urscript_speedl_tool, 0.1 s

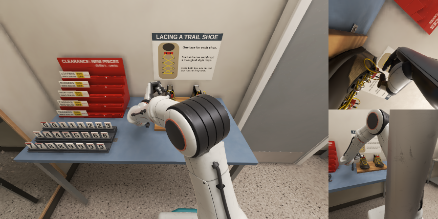R 25 431 716, 85 1 52, -52 -8 85, 2, tips 24 50 155, 25 84 156, 9 62 101, -14 58 89, -31 57 79. Base. Camera 587, 0 63 78, 100 0 0

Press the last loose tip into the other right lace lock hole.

speedl(in_tool([0.000, 0.000, 0.000, 0.00, 0.00, 0.00]), a=5)
rq_move(245)
set_thumb([0.000, 0.000, 0.000])
set_index([0.000, 0.000, 0.000])
set_middle([-0.010, -0.012, 0.034])
set_ring([0.000, -0.008, 0.010])
set_little([0.000, 0.000, 0.000])
set_base([0.000, 0.000, 0.00])
